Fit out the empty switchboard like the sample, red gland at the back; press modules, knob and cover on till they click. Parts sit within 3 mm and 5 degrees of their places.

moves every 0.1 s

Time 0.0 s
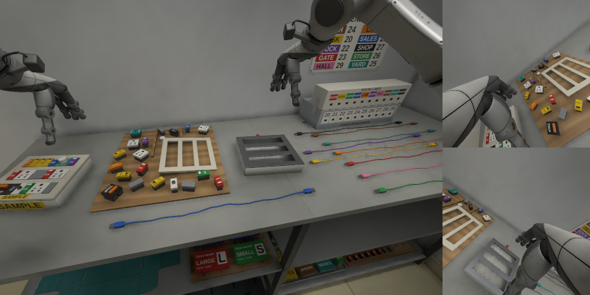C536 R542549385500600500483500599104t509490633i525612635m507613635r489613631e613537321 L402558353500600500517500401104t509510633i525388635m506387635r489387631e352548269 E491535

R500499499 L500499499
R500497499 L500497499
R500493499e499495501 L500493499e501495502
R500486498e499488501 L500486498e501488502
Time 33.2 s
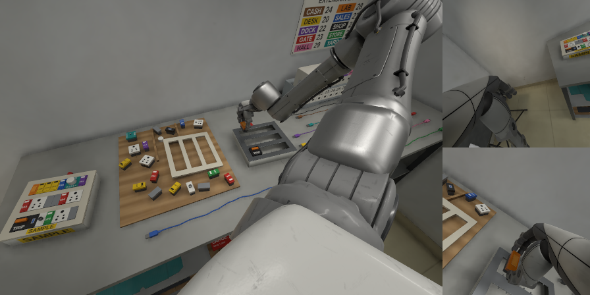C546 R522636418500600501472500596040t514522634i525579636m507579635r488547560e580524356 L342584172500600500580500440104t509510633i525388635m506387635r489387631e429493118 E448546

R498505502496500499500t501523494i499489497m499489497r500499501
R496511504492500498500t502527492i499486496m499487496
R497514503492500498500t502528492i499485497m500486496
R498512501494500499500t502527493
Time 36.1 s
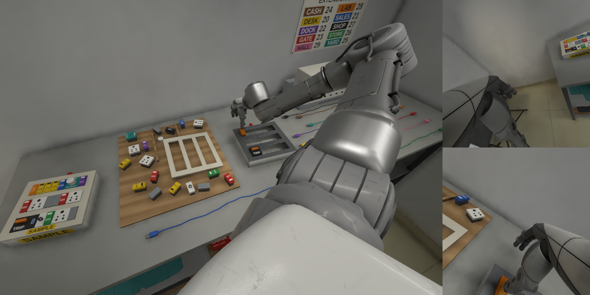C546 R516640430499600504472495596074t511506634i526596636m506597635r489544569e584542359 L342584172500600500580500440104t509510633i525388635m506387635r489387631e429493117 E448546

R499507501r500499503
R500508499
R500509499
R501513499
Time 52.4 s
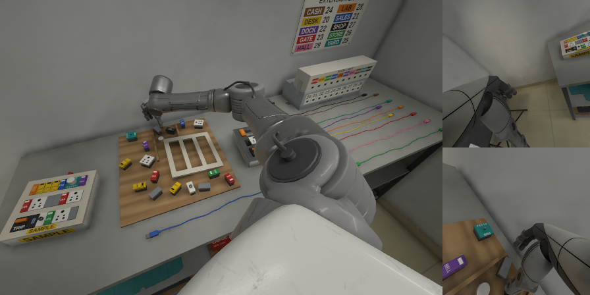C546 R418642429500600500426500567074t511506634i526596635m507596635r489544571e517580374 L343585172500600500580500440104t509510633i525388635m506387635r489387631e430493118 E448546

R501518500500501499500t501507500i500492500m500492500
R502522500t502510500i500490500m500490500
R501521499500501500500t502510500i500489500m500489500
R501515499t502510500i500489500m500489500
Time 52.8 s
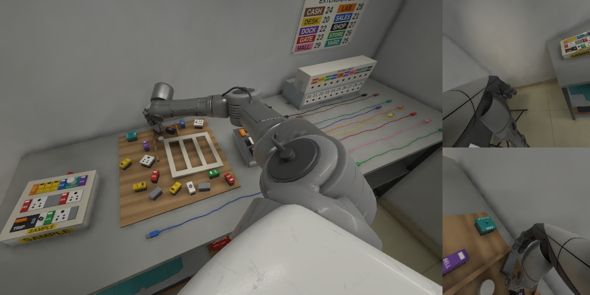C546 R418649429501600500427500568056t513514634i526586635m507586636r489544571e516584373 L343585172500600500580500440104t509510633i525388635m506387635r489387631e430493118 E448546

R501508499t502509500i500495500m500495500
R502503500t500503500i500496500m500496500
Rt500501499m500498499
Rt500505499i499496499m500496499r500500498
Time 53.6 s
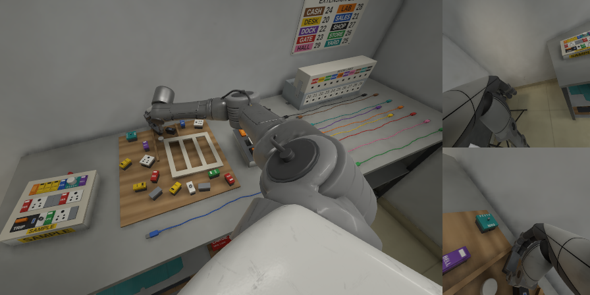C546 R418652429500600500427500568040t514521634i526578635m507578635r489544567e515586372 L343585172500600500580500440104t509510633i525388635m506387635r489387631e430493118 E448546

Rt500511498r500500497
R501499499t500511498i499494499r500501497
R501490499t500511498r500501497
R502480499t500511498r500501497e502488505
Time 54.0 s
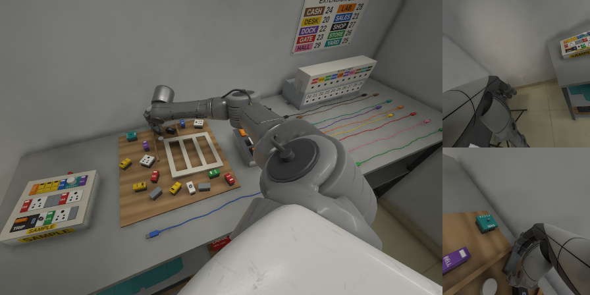C546 R418650429500600500427500568041t514520634i526577635m506577635r489545563e516585372 L343585172500600500580500440104t509510633i525388635m506387635r489387631e430493118 E448546

R506468499500503500500t500511498e508482507
R513463498500505500500t500511498r500501498
R529469495500507500500t500511498
R545479492500508500500t500511498r500501499
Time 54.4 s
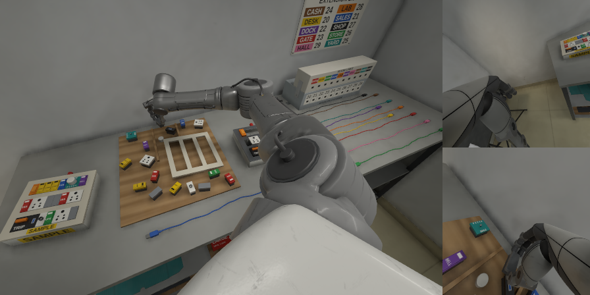C546 R426637427500600501433500574041t514520634i526577635m506577635r489546561e524578375 L343585172500600500580500440104t509510633i525388635m506387635r489387631e431493118 E448546

R554488491500507500500t500511498
R556491491499506500500t500511498
R556494490499506500500t500511498
R556495490499505500500t500511498e549478494
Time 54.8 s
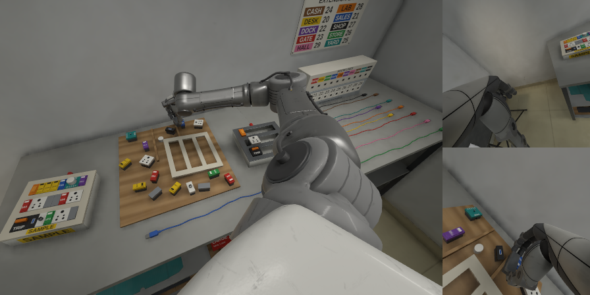C546 R445634424500600501439499579041t514520634i526577635m506577635r489546560e545573375 L342584172500600500580500440104t509510633i525388635m506387635r489387631e430493118 E447546

R556496490499505499500t500511498e547473492
R556496490499505499500t500511498
R556497490499505500500t500511498
R556498490499504500500t499511498
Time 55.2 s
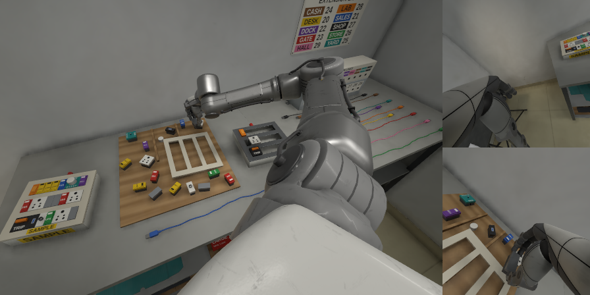C546 R467633420500600501445499583041t514520634i526577635m506577635r489546560e564561371 L342585172500600500580500440104t509510633i525388635m506387635r489387631e430493118 E448546

R557498490499504500500t499511498
R556499490499504500500t499511498m500494498
R556499490500505500500t499511498
R556499490500505499500t499511498
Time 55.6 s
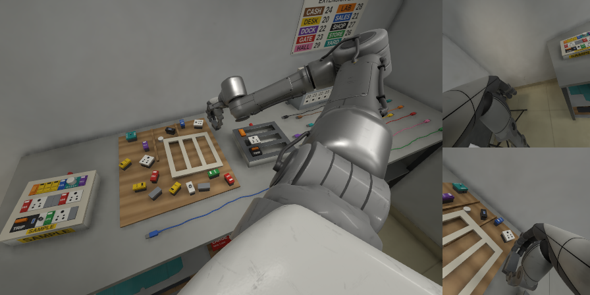C546 R493633416500600501451499587040t514520634i526577635m507577635r489546560e578545363 L342584172500600500580500440104t509510633i525388635m506387635r489387631e429493118 E448546

R556499490500505499500t499512498
R555500491499504500500t499512498
R554501490499504500500t499512498
R555501490499505500500t499512498
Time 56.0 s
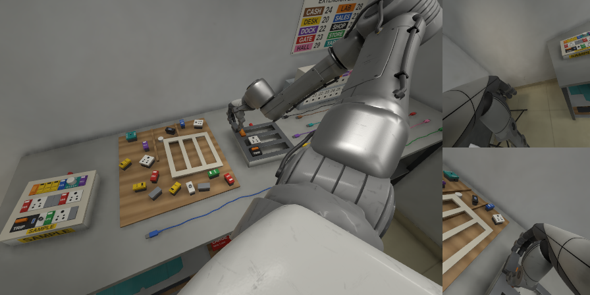C546 R515633413500600501456499590040t514520634i526577635m507577635r489546560e581525357 L342585172500600500580500440104t509510633i525388635m506387635r489387631e429493118 E448546

R556502490500506500500t499512498
R555503490499507500500t499512498
R551504490499507500500t499512498
R544505492499507500500t499512498
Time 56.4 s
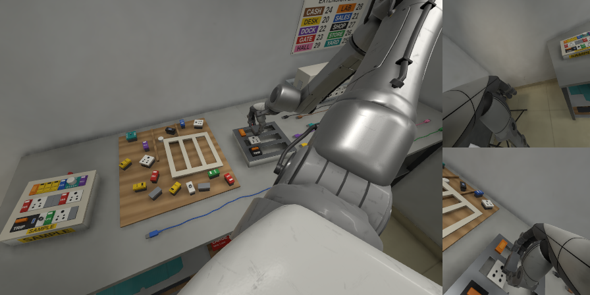C546 R536635409500600501464500593040t514520634i526577635m507577635r489546560e581514351 L342585172500600500580500440104t509510633i525388635m506387635r489387631e429493118 E448546

R531506494500507500500t499512498
R517505498500506500500t499512498
R507503499t498512498
Rt498512498
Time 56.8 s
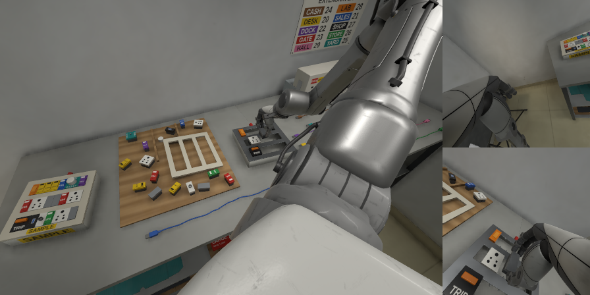C546 R542637408500600500471500596040t514520634i526577635m507577635r489546560e582514350 L342585172500600500580500440104t509510633i525388635m506387635r489387631e429493118 E448546

Rt498512498
Rt498512498
Rt498512498
R501498499500501500500t498512498
R500502500498500500500t499519496i499491498m500491497r500500501
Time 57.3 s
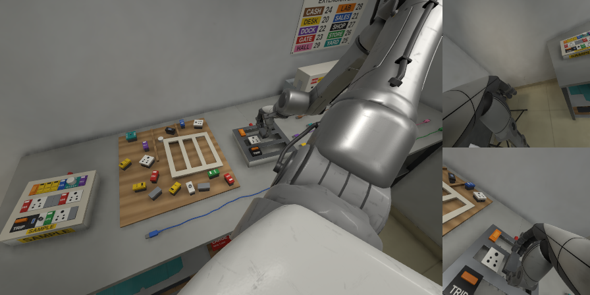C546 R542636408500600500471500596040t514520634i526577635m507577635r489546560e582514350 L342584172500600500580500440104t509510633i525388635m506387635r489387631e429493118 E448546

R498508502494499499500t500528493i499487497m500487496
R497512503492499498500t500529493
R499512502493499498500t500529493i498486497m499486496r500500499
R500509501496500499500t500529493
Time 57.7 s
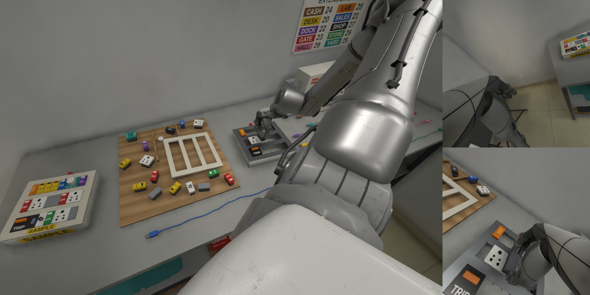C546 R542641409503599490470510595039t514521634i526577635m507577635r489546561e582517353 L342585172500600500580500440104t509510633i525388635m506387635r489387631e429493118 E448546

R500506500499500499500t500526494
R500503499t499523494i499488497m500488496
R500503500t499520496i499490498m500490497
R501504500503500501500t498518496i499491498m500491497
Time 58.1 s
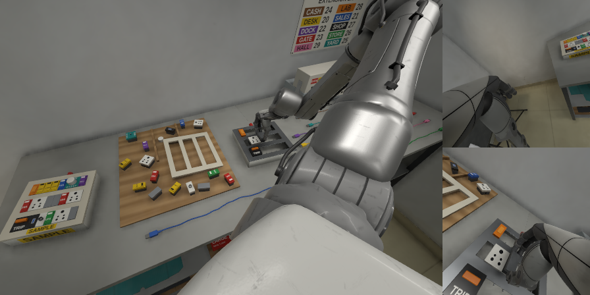C546 R541643410503599490470511595040t514521634i525577635m507577635r489546560e581519354 L342585172500600500580500440104t509510633i525388635m506387635r489387631e429493118 E448546

R502505498506500502500t498516497i499492499m500492498
R502506496507500502500t498515497i500493499
R501507496506500502500t498516497m500493498
R501507496504500502500t498516497
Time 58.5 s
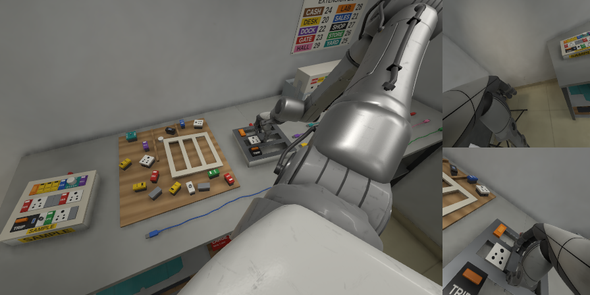C546 R542645409501600499470501595040t514520634i526576636m508577635r489546560e583521354 L342585172500600500580500440104t509510633i525388635m506387635r489387631e429493118 E448546

R501506497t498518496i499492498m499492497
Rt498519496m499491497
R501502499500500500500t499520496i499491498
Rt499524495i498490498m499489497
Rt499526494i498489497
R501500498t499513498i499494499m500494499
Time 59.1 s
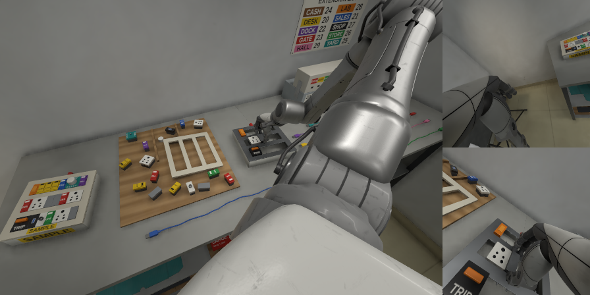C546 R542646409500600500470500595039t514520634i525576635m507576635r489546560e583522355 L342585172500600500580500440104t509510633i525388635m506387635r489387631e429493118 E448546

R501499496t500499500i501500500m501500500
R502497496i501500500
R501496496t500499500i501500500m500500499
R501491497t500499500i500500499m500500499
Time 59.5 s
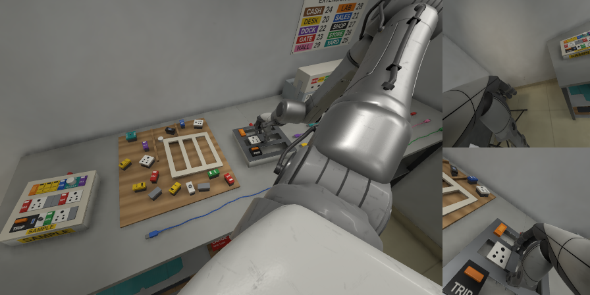C546 R542645408500600500470500595043t513519634i527579636m508579636r489546560e583521354 L342584172500600500580500440104t509510633i525388635m506387635r489387631e429493118 E448546

R501483497t500498500
R498482504502500501500t499495500i499504500m500504500r500500501
R493488516503500501500t499492500i499510501m499510501r500498505
R489496525503500501500t498491500i500512500m499512500r500499506
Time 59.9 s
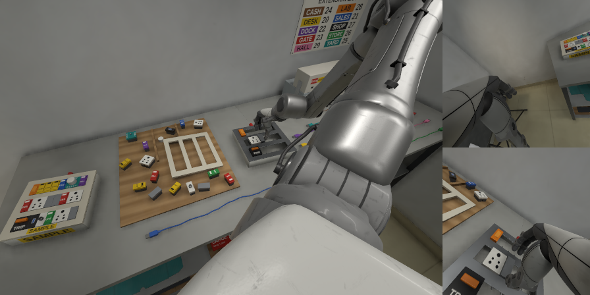C546 R541640411499600502470497595053t513514634i526583635m507583635r489546562e582518353 L342585172500600500580500440104t509510633i525388635m506387635r489387631e429493118 E448546

R489500526502500501500t498490500i500512500m500512500r500499506
R492502521502500501500i500509500m500509500r500499506
R496504512
R498505504t500499500r500499503
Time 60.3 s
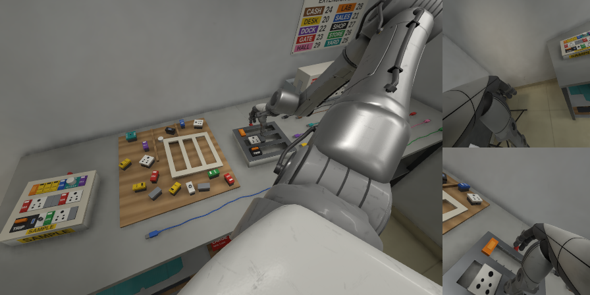C546 R537641419498600504470496595075t511505634i526596636m507596635r489544570e582523355 L342584172500600500580500440104t509510633i525388635m506387635r489387631e429493118 E448546

R499507500
R500509499t500501500
R501511499
R501514498
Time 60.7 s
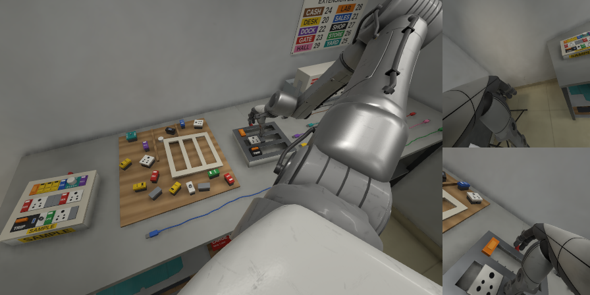C546 R537643421498600504470496595076t511504634i526596636m507597635r489543571e583526357 L342585172500600500580500440104t509510633i525388635m506387635r489387631e429493119 E448546

R501518498
R501519499t500502501
hold
Rt500502501
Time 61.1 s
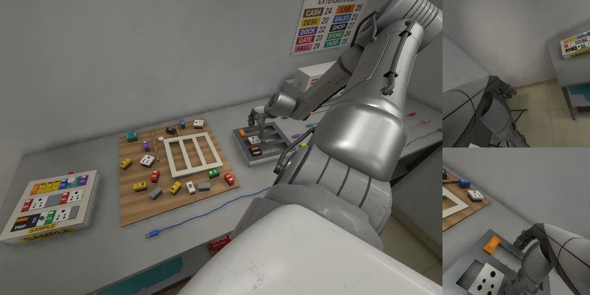C546 R537645421499600502470498595076t511504634i526596636m507597635r489543571e583528358 L342585173500600500580500440104t509510633i525388635m506387635r489387631e429493119 E448546

hold
hold
R501504498
R500494498
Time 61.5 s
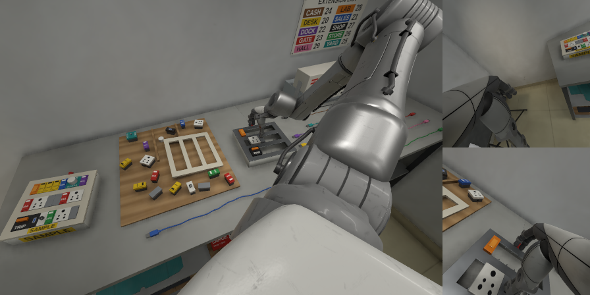C546 R537645420499600501470498595074t511506634i526596636m507597635r489543571e583527357 L342585172500600500580500440104t509510633i525388635m506387635r489387631e429493119 E448546

R496484496504495501500
R490477491503490501500
R479479477501485500500
R467485466499484500500t500499500
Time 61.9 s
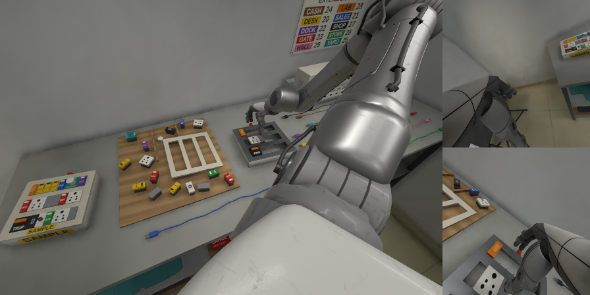C546 R532638416498600504458495591074t511506634i526596636m507597635r489543571e582520354 L342584172500600500580500440104t509510633i525388635m506387635r489387631e429493118 E448546

R458490463499484500500
R453493466499485500500
R450495472499487500500
R447496478499488500500
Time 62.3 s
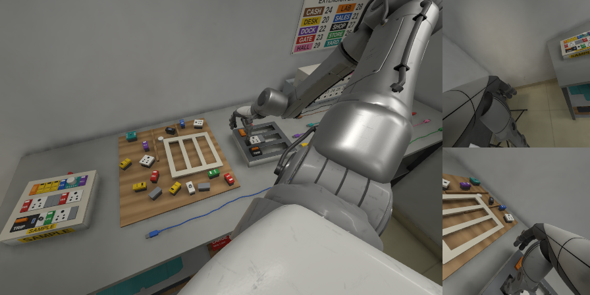C546 R514635402498600503440497580075t511506634i526596636m507597635r489543571e581520355 L342584172500600500580500440104t509510633i525388635m506387635r489387631e429493118 E448546

R444498485500488500500
R443498493500488500500
R443500501500489500500e495550518
R444500508500490500500
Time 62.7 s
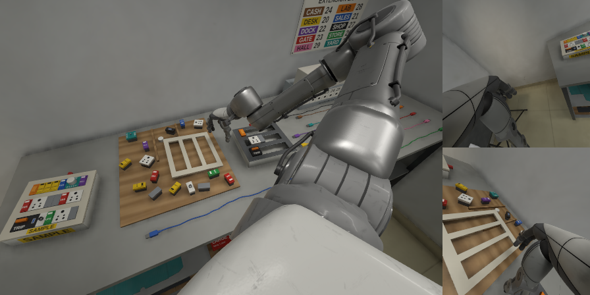C546 R494634399498600501430498571075t511506634i526596636m507597635r489543571e581536360 L342585172500600500580500440104t509510633i525388635m506387635r489387631e429493118 E448546

R443501515500490500500
R445501519500490500500
R447502522501491500500
R449502525501491500500
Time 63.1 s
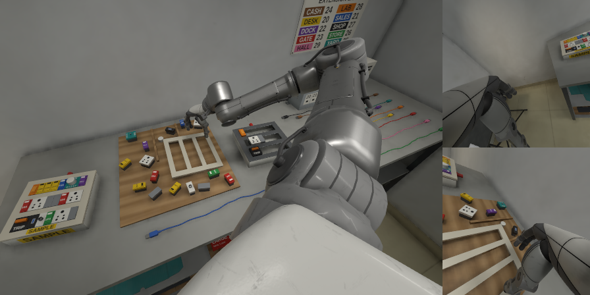C546 R468635406499600500419499559075t511506634i526596636m507597635r489543571e569552369 L342584172500600500580500440104t509510633i525388635m506387635r489387631e429493118 E448546

R451502529501491500500
R452503531501491500500
R454505533501490500500
R455506534501489500500
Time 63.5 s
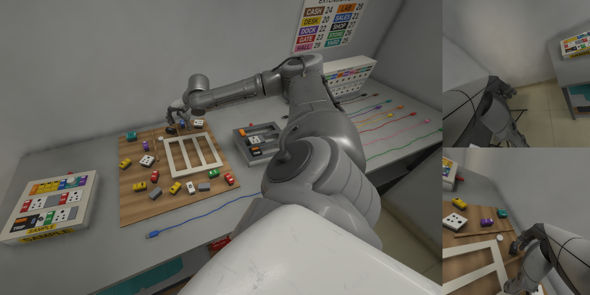C546 R448637418499600499412500547075t511506634i526596636m507597635r489543571e550562375 L342584172500600500580500440104t509510633i525388635m506387635r489387631e430493118 E448546

R461507532501488500500
R469509526501489499500
R482508517501491500500
R493506508501493500500
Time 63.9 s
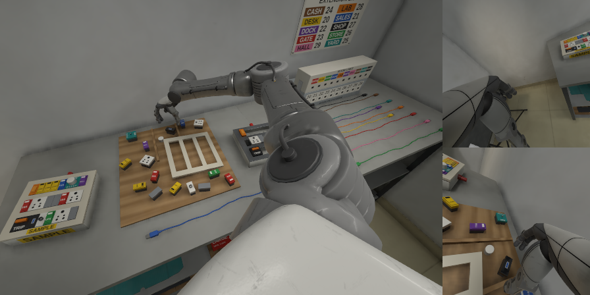C546 R434641428500600499405500532075t511506634i526596636m507597635r489543571e532567377 L343585172500600500580500440104t509510633i525388635m506387635r489387631e430493118 E448546

R500502503
R501500500501499500500
hold
hold
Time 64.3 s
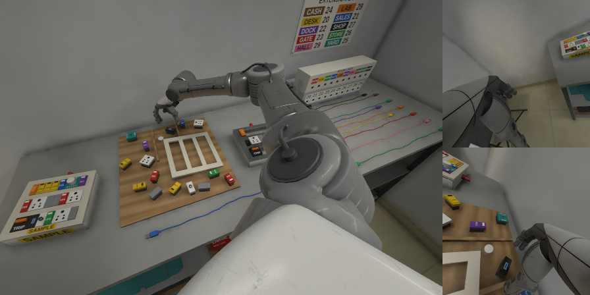C546 R434642429500600500404500529075t511506634i526596636m507597635r489543571e530568378 L343584172500600500580500440104t509510633i525388635m506387635r489387631e430493118 E447546

hold
hold
R502509499t500501500i500497500m500497500
R502518498501500500500t501504500i500493500m500493500e493508500
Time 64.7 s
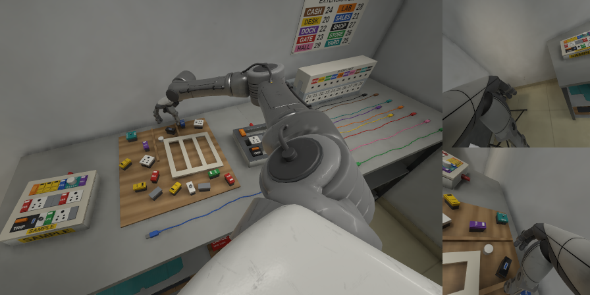C546 R434643429500600500404500529074t511506634i526596636m507596635r489543571e530568377 L343585172500600500580500440104t509510633i525388635m506387635r489387631e430493118 E448546

R501522498t501508500i500491500m500490500
R500518499t502509500i500490500m500489500
R501514499t502509500i500490500m500489500
R501508499t502509500i500490500m500495500
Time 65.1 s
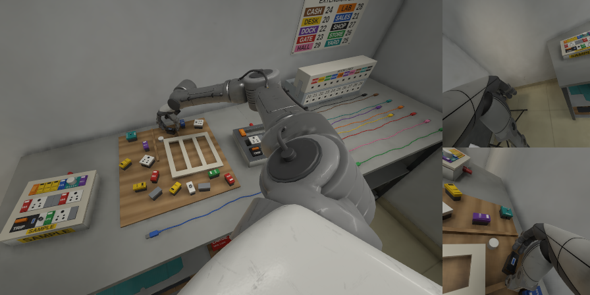C546 R434651428500600500404500529051t513515634i526583636m507583635r489543571e528572377 L343584172500600500580500440104t509510633i525388635m506387635r489387631e430493118 E448546

R501503500t502509500i500495500m500495500
Rt500500499m500498500
Rt500503499i499497499m500495499r500500499
Rt500508499i499494499m500494499r500500497
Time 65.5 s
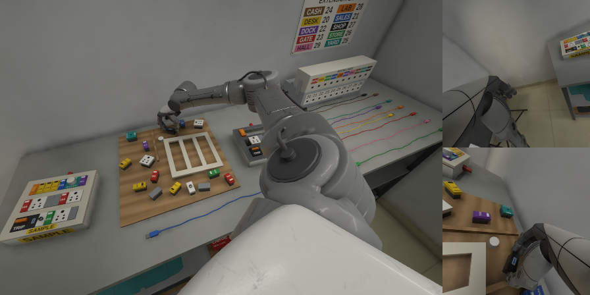C546 R434652429500600500404500529042t513519634i525578635m507578635r489543570e528573377 L343584172500600500580500440104t509510633i525388635m506387635r489387631e430493118 E448546

Rt500510499m500495499
Rt501512498i500494499m500494498r500500497
Rt501512498i500494499r500500497
Rt501512498r500500497
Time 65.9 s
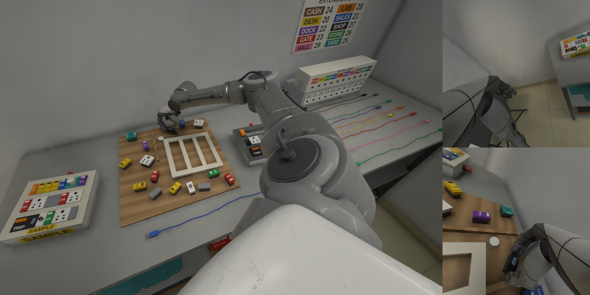C546 R434652429500600500404500529040t514520634i526577635m507577635r489543566e528573377 L343585172500600500580500440104t509510633i525388635m506387635r489387631e430493118 E448546

Rt500512498m500494499r500500497
Rt500512498r500501497
R500499498t500512498r500501497
Rt500512498
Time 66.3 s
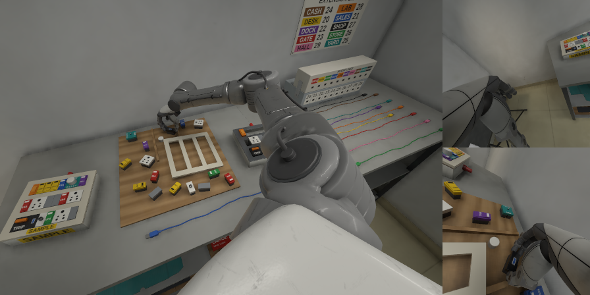C546 R434652428500600500404500529040t514520634i526577635m507577636r489544562e528573377 L343584172500600500580500440104t509510633i525388635m506387635r489387631e430493118 E448546

Rt500512498r500501498
Rt500512498
Rt500512498r500501499
Rt501512498m499493498r500502499
R501493499t501512498
R501484499t501512498
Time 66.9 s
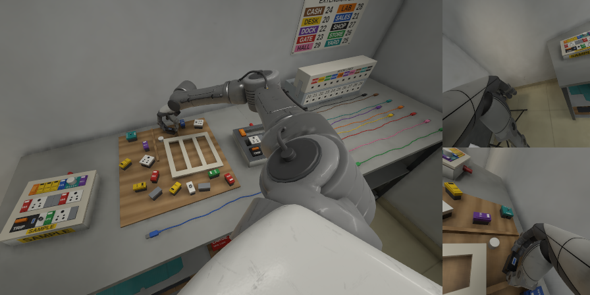C546 R434651428500600500404500529040t514520634i526577635m507577636r489547560e528572377 L343585172500600500580500440104t509510633i525388635m506387635r489387631e430493118 E448546

R501474499500499500500t500512498
R501470499500496500500t500512498
R503473498500491500500t500512498
R507481497500485500500t500512498
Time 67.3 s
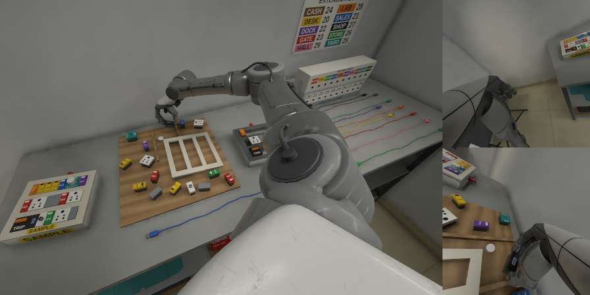C546 R435640428500600501402500521040t514520634i526577635m506577636r489547560e530567378 L343584172500600500580500440104t509510633i525388635m506387635r489387631e430493118 E448546

R513488495500482500500t500512498
R518490493499480500500t500512498
R524491492499480500500t500512498
R529492490499480500500t500512498
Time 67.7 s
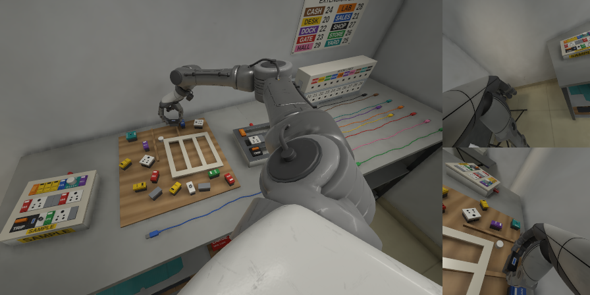C546 R442637425500600501400500493040t514520634i526577635m506577636r489547560e534566378 L343585172500600500580500440104t509510633i525388635m506387635r489387631e430493118 E448546

R533493488500480500500t500512498
R537493487500480500500t500512498e520493498
R540494486499480499500t500512498e519491498
R544495485499480499500t500512498
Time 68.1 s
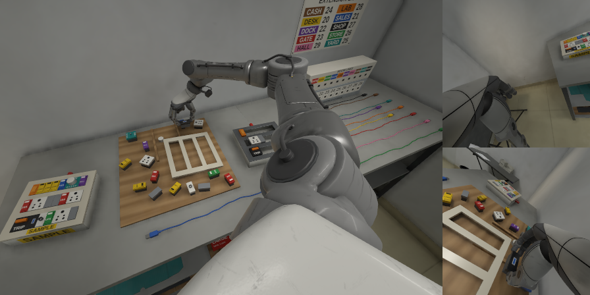C546 R457634420500600501406500466040t514520634i526577635m506577636r489547560e543563377 L342585172500600500580500440104t509510633i525388635m506387635r489387631e430493118 E448546

R546496483499480499500t500512498
R548496483499480499500t500512498
R550496482499480499500t500512498
R552497482499481499500t500512498
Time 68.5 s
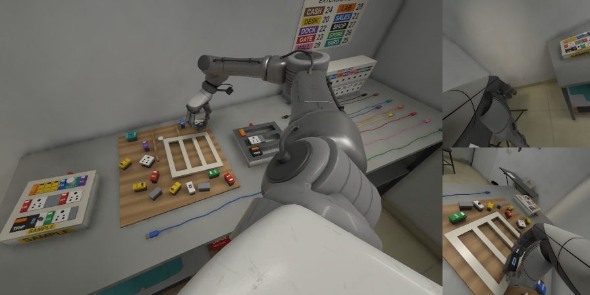C546 R476633413500600501419501441040t514520634i526577635m506577636r489547560e554559375 L342584172500600500580500440104t509510633i525388635m506387635r489387631e430493118 E448546

R553498481499480499500t500512498e523486493
R553499481499480499500t500512498e522483493
R552499482499480499500t500512498
R552500481499480499500t500512498m500493498
